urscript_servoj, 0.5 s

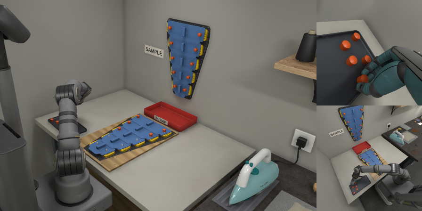R joints -59 39 -14 77 50 53 -82, 333 469 20, 0 0 -100, -24 97 0, 13, tips 12 23 105, 17 50 106, 4 47 106. Torso joints 483. Base. Camera -379 -830 809, 66 60 -44, 69 -73 4
servoj([-1.0328, 0.6740, -0.2414, 1.3493, 0.8806, 0.9168, -1.4267])
rq_move(214)
set_thumb([0.012, 0.023, 0.105])
set_index([0.017, 0.050, 0.106])
set_middle([0.004, 0.047, 0.106])
set_torso([0.483])
set_base([0.000, 0.000, 0.0000])

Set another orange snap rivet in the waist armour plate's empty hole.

servoj([-0.9600, 0.4309, -0.2892, 1.5735, 0.8400, 0.9538, -1.4468])
rq_move(255)
set_thumb([0.014, 0.032, 0.103])
set_index([0.017, 0.044, 0.104])
set_middle([0.003, 0.046, 0.105])
set_base([0.000, 0.000, 0.0001])
